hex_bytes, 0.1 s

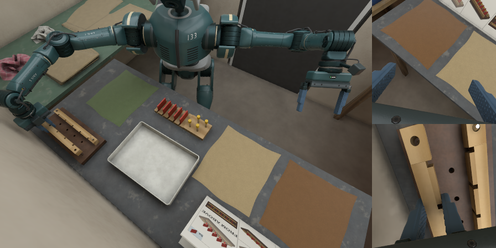R -646 698 391, 0 100 0, 59 0 81, 23. L 427 526 346, -8 74 -67, -99 0 12, 110. Base. Camera 1576, -3 87 49, 100 4 0

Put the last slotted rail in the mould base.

80A80880D7EC7F1800FFF800800800800800800000800800800
